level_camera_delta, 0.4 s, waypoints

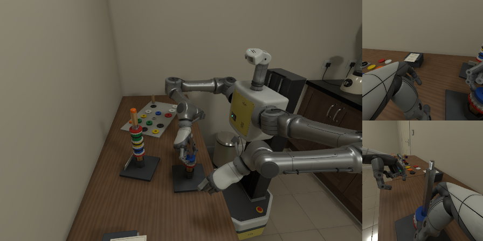R 57 578 610, 40 87 -30, -61 1 -80, 24, tips 15 23 121, 17 77 123, 7 49 67, -11 47 60. L 107 567 470, -32 87 38, 77 0 64, 35, tips 14 -16 126, 16 -86 127, 7 -47 80, -11 -43 71. Base. Camera 710, 1 52 85, 100 -2 0

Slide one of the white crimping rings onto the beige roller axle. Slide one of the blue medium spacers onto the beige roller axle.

R500509499500500500501t500499500i500501500m500500500r500499500 L500500500500500500501t500500500i500500500m500500500r500500500 B500500500
